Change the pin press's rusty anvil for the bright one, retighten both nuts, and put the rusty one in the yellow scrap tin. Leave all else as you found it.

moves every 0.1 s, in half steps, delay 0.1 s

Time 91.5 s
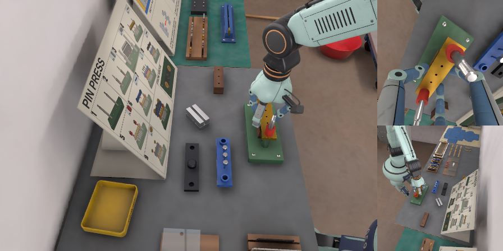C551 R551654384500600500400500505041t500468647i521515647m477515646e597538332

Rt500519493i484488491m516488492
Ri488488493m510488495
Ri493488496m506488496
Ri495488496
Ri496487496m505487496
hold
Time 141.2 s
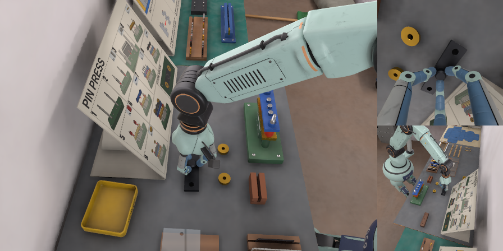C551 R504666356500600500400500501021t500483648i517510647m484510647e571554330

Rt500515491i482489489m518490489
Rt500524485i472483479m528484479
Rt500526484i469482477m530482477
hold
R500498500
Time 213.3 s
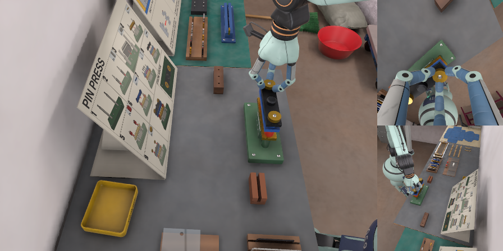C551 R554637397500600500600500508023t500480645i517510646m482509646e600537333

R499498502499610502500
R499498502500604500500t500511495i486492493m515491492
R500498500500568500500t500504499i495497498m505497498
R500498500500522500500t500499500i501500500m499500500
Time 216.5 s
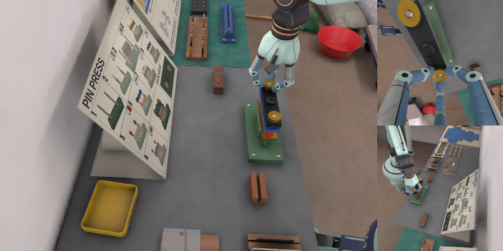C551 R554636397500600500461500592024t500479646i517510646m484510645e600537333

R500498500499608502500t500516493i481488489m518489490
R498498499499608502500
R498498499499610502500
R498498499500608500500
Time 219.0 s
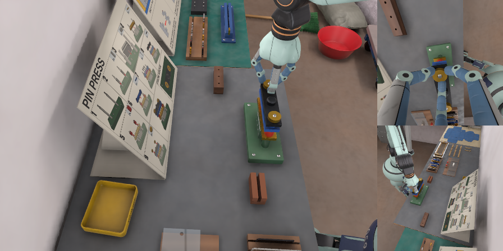C551 R554636397500600500574500433026t500479646i519508646m484514646e600537333

R499500502t500495500i504502500m496501500
Rt500492500i506505500m492501500
Rt500495500m492500500
Rt500497500i503504500m495500500
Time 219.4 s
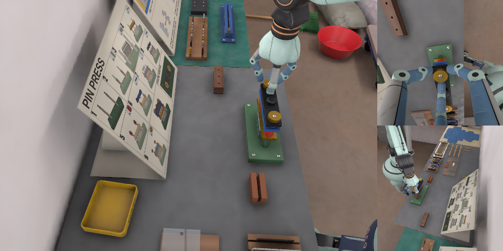C551 R554636397500600500574500433039t500472646i524512646m477515646e600537333

Rm498499500
Ri500501500
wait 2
R500480500
R498458495500496500500t500498500i501501500m499501500
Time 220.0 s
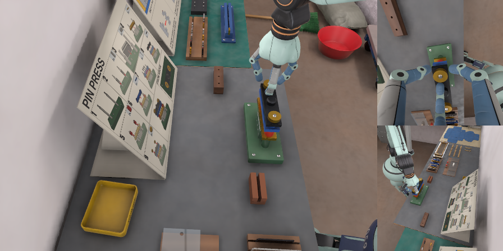C551 R554636397500600500574500433042t500471646i525514646m475515646e601537332

R495454479500476500500
R491462461500454500500t500497500i502502500m497501500
R489478444501428498500i502501500
R485494435501408498500t500497500i503501500m497501500
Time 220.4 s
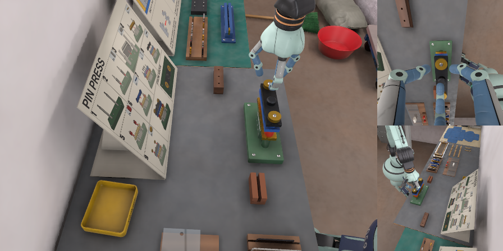C551 R552627391500600501589501454046t500469646i527516646m473515646e604534326

R484504432500402500500i502501500
R486510433498400499500t500497500i503502500m498502500
R487512436498402499500i502501500
R485514435500402500500t500498500i502501500m498502500
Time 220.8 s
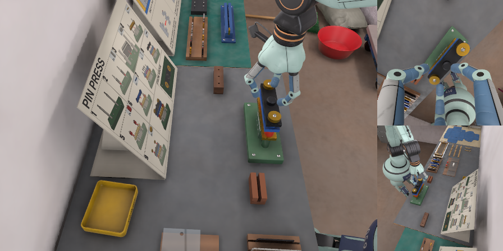C551 R549628377500600501596500526052t500466646i530517647m471517646e608532320

R486516433500400500500m498501500
R487516436500402500500t500497500i502502500m497501500
R485518435498400499500
R485518435498402499500t500497500i503502500m497501500
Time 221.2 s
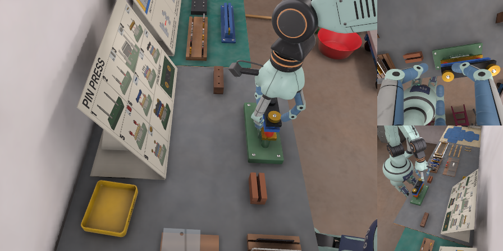C551 R546632362500600501551499586057t500463646i531518647m468518646e611531316

R485520435500402500500m498501500
R487522436500400500500t500497500i503501500m498502500
R487526439498400499500t500498500
R485530442498400499500t500497500i503501500m497502500
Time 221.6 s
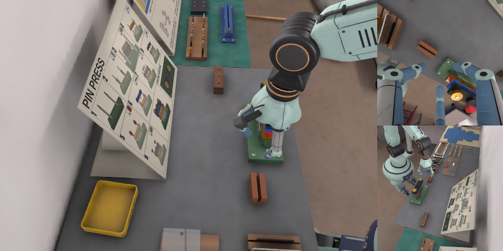C551 R543636348500600501479499598063t500460646i534520647m466520646e611530315

R489542453500398500500m498501500
R494552469500402500500t500498500i502501500m498501500
R497562485498402499500i501501500
R499564497498406499500
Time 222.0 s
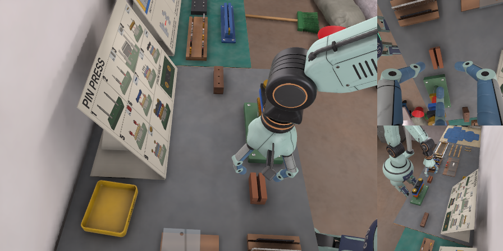C551 R541647339500600501416499555068t500458646i537521647m464521646e606532317

R499556502500424500500
R499544502500446500500
R500524500500470500500
hold
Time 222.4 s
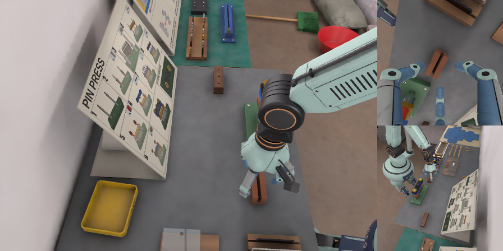C551 R541658339501600500400501507069t500457646i537521647m463521646e600534319

R503500499
hold
R500502500
R501514498499500502500
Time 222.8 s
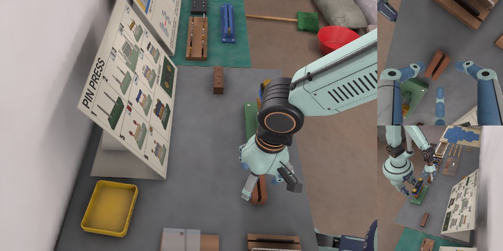C551 R541658339500600501400500505069t500457646i537521647m463521646e600534319

R504524497
R503528499500498500500
R500526500
R500524500
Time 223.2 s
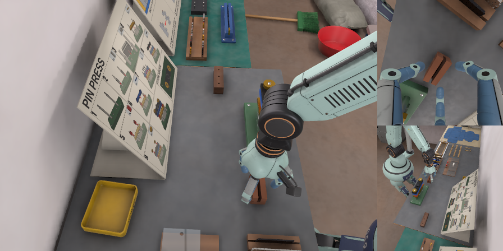C551 R541663339500600500400500504069t500457646i537521647m463521646e596536320

R500518500
R500510500
hold
hold
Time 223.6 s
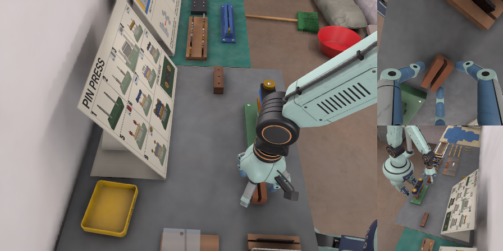C551 R541666339500600500400500504069t500457646i537521647m463521646e594537321

Rt500505500i495497500m505497500
Rt500512500i490494500m510494500
Ri490494500m510494500
Rt500512500i489494500m510494500
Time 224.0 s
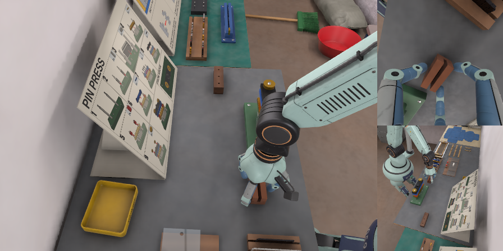C551 R541666339500600500400500504050t500467646i529517647m471517646e594537321

Rt500508500i490494500m510494500
R500500500t500507498i492495497m508495497
Rt500521490i476485486m523485486
Rt500535480i464477471m535477472
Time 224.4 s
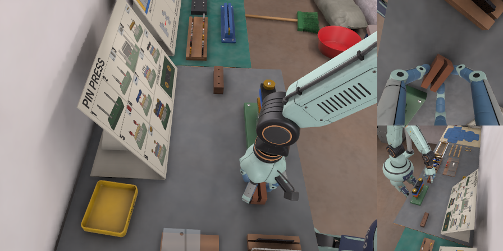C551 R541666339500600500400500504036t500469647i519514645m481514645e594537321

Rt500538477i467475471m533476471
Rt500542475i478475479m524475479
Rt500541476i486474484m517475483
Rt500540477i486473485m516474483
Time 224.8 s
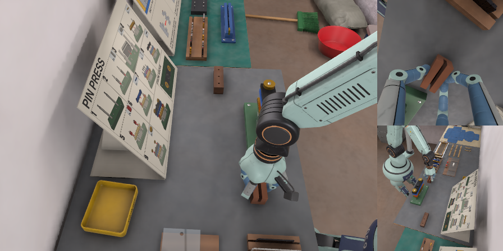C551 R541667339500600500400500504023t500470646i505513639m494513640e594537321

Rt500540476i487473483m515473482
hold
Ri488472484m514472482
R500490500i489471484m513472482
R496472498t500541475i490471485m512471483
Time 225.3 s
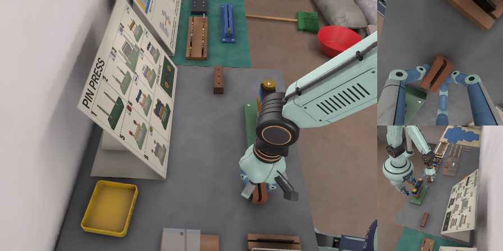C551 R541666339500600500400500504023t500469646i505513640m494513640e595537321

R481456490i491471485m511471483
R455450478500502500500i493470486m510471484
R427456468
R405464458500502500500i495470487m508470485
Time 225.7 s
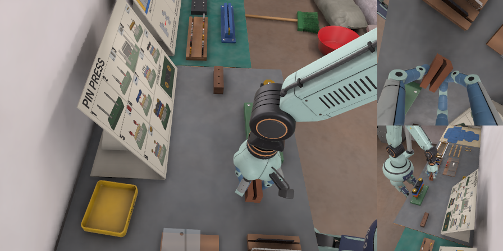C551 R532657334500600500400500505022t500469646i505512640m494512640e595536319

R394470457500504500500
R387476462
R382482471497504501500
R382486480499506502500
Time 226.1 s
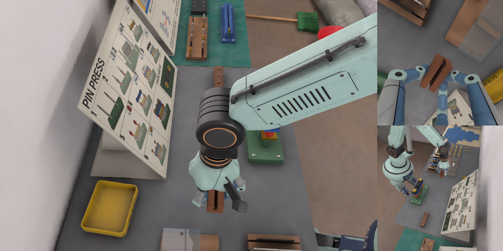C551 R507652326500600500400500508022t500468646i506511641m494511641e581544318

R381488489499506502500t500543473m507470485
R379492497499506502500
R378496503499506502500
R379500506501506503500
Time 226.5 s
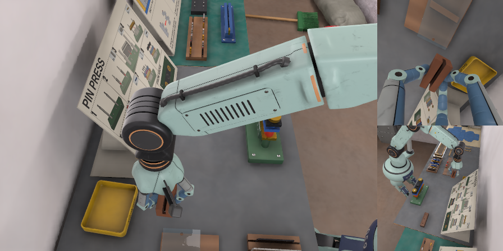C551 R481650325501600500401501513022t500468646i506511641m494511641e563559317

R388504506501504503500
R404508505i495471487
R422512506499502502500
R448518504
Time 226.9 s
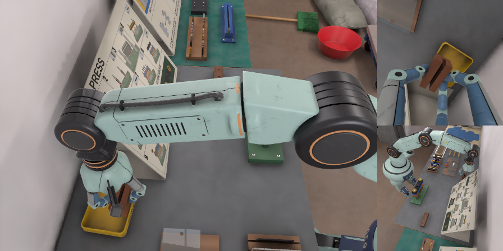C551 R460653326501600500401501515022t500468646i506511641m494511641e546586317

R470520502
R486508501501500503500
Ri496471488m507471486
hold
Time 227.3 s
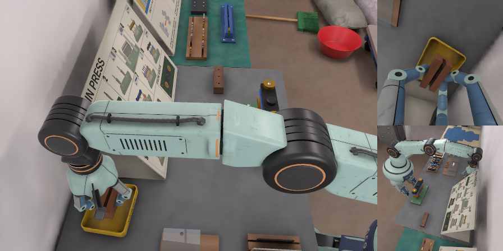C551 R455656326500600500401500516022t500468646i506511641m494511641e542596317

hold
R496512503
R493528505
R495536504
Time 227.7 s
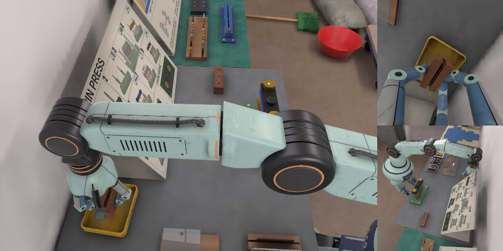C551 R454659327500600500401500516022t500468646i506511641m494511641e541600317

R499534502
R502526501
R500518500
R500508500
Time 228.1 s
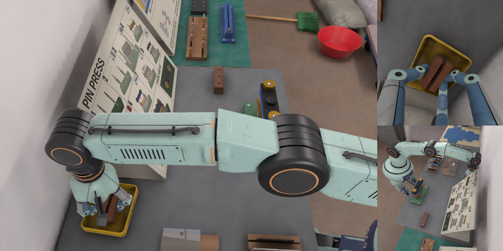C551 R454666327500600500401500516022t500468646i506511641m494511641e541600317

hold
hold
R500506500t500525489i496485494m506485493
Rt500499500i499500500m501500500
Rt500498500i502501500m498501500
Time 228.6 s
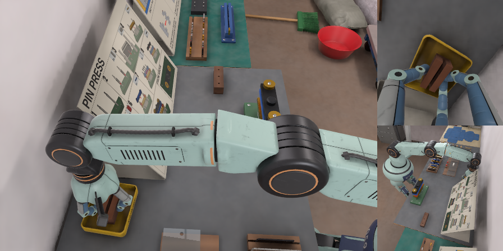C551 R454666327500600500401500516023t500467646i506512641m494512641e541601317

Rt500496500i504502500m496502500
Rt500490500i518507502m482507502
Rt500487500i526511504m474511504
Rt500493500i524507504m476507504
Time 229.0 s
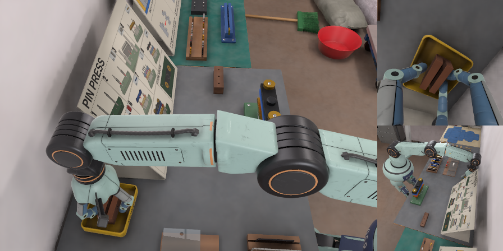C551 R454667327500600500401500516049t500457646i521518643m479518644e541601317

Rt500502500i513502503m487502503
Rt500505500
Rt500504500i501499501
hold
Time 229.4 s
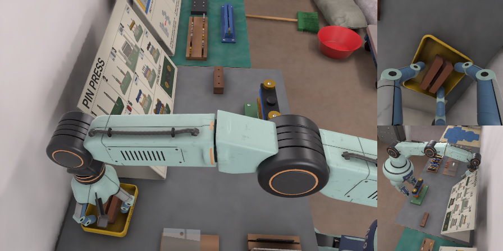C551 R454667327500600500401500516064t500459646i534521646m466521647e541601317

hold
R500476500m499499500
R503452499t500498500i503501500m497501500
R511434497
R521426495t500494500i506503500m495503500
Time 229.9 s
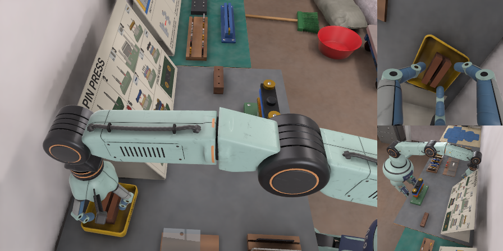C551 R455660327500600500401500516066t500459646i535521647m465520647e542597317

R541436490t500494500i506503500m495503500
R560452485i504502500
R574460481t500495500i505502500m495503500
R592462477t500494500i505503500m495503500
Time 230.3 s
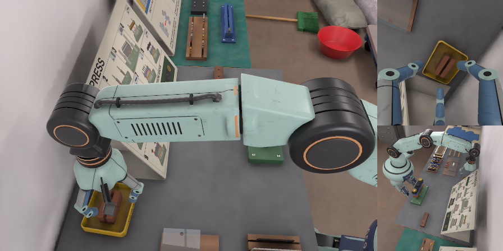C551 R465647324499600500401499516078t500453646i541524647m460523647e553571316

R609462474i505503500m495503500
R616464474t500493500i506504500m493504500
R613468475m495503500
R592472481t500492500i508504500m492504500
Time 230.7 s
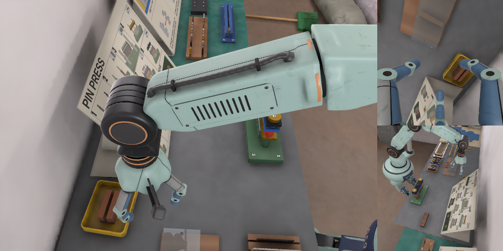C551 R488639319498600500401498516093t500445646i547527647m453527647e574548315

R566474492t500495500i505503500m496502500
R519480510t500491500i508505500m492505500
R482486525t500496500i503502500m496502500
R463492528t500495500i505503500m495503500
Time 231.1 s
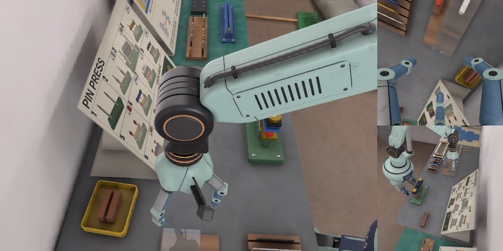C551 R498633319499600500401499515110t500436646i555532647m446531647e580544315

R462498520
R476500512
Rt500499500
hold
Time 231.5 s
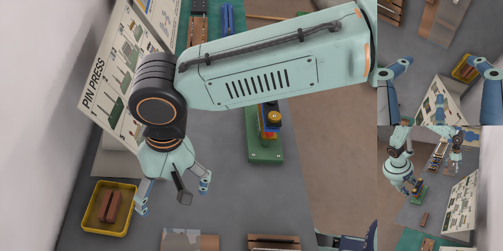C551 R492633323500600500401500516117t500433646i558534647m442533647e575547316

hold
hold
hold
hold
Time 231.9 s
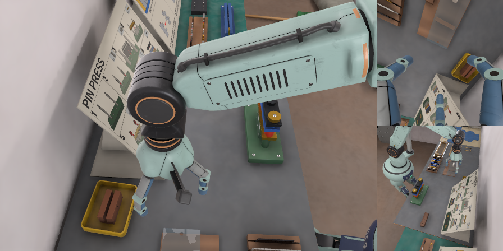C551 R492633323500600500401500516117t500433647i558534647m442533647e576547316

hold
hold
hold
hold
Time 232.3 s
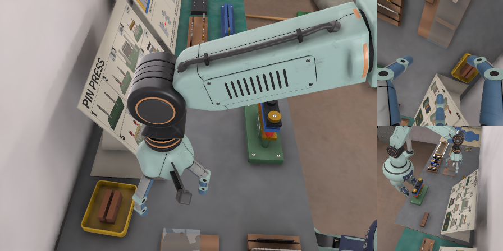C551 R492633323500600500401500516117t500433647i558534647m442533647e576547316

hold
hold
hold
hold
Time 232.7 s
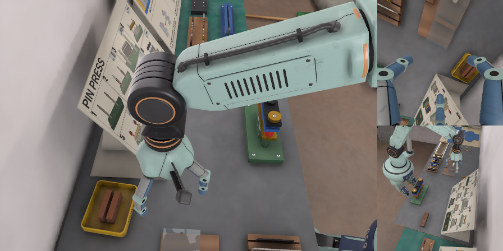C551 R492633323500600500401500516117t500433647i558534647m442533647e576547316

done
